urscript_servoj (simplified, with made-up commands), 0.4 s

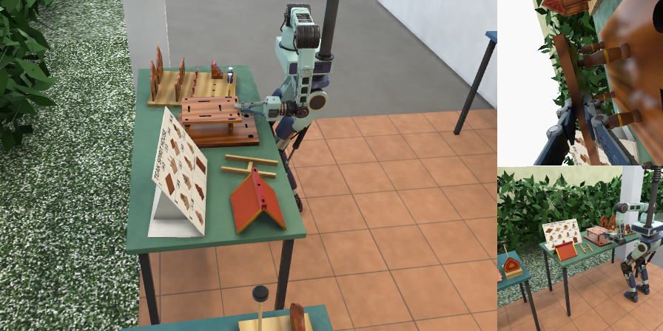R joints -82 77 3 114 -95 95 -79, 342 316 854, 100 -3 3, 3 0 -100, 13. Torso joints 373. Base. Camera 590 1979 1903, -14 -76 -63, -99 15 4
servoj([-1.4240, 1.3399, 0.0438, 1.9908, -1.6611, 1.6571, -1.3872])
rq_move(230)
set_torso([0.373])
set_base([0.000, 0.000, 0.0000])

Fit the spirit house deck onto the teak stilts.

servoj([-1.4292, 1.3722, 0.0384, 1.9620, -1.6560, 1.6683, -1.3825])
rq_move(254)
